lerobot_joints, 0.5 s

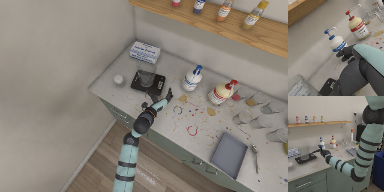R joints -22 2 101 27 -26 75, 585 134 123, 78 57 -27, 58 -81 -2, 96, tips 15 -21 119, 27 114 120, 5 113 122, -17 114 117, -40 105 101. Torso joints 518. Base. Camera 254 32 724, 39 23 -89, 52 -86 0
{"j1.pos": -22.3, "j2.pos": 2.3, "j3.pos": 101.4, "j4.pos": 26.7, "j5.pos": -25.8, "j6.pos": 75.0, "grip.pos": 100, "thumb_x.pos": 14.9, "thumb_y.pos": -20.6, "thumb_z.pos": 118.9, "index_x.pos": 26.8, "index_y.pos": 113.7, "index_z.pos": 119.8, "middle_x.pos": 5.0, "middle_y.pos": 113.4, "middle_z.pos": 121.6, "ring_x.pos": -16.9, "ring_y.pos": 114.0, "ring_z.pos": 117.2, "little_x.pos": -40.4, "little_y.pos": 104.9, "little_z.pos": 101.4, "t1.pos": 518.3, "forward.pos": 0.0, "left.pos": 0.0, "turn_left.pos": 0.0}

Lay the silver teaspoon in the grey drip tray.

{"j1.pos": -4.2, "j2.pos": 1.3, "j3.pos": 109.3, "j4.pos": 15.6, "j5.pos": -44.9, "j6.pos": 67.7, "grip.pos": 95, "thumb_x.pos": 15.0, "thumb_y.pos": -11.5, "thumb_z.pos": 123.4, "index_x.pos": 24.7, "index_y.pos": 93.3, "index_z.pos": 125.4, "middle_x.pos": 5.0, "middle_y.pos": 92.1, "middle_z.pos": 125.2, "ring_x.pos": -14.8, "ring_y.pos": 93.0, "ring_z.pos": 121.5, "little_x.pos": -37.7, "little_y.pos": 93.0, "little_z.pos": 108.1, "t1.pos": 518.3, "forward.pos": 0.0, "left.pos": -0.1, "turn_left.pos": 0.0}
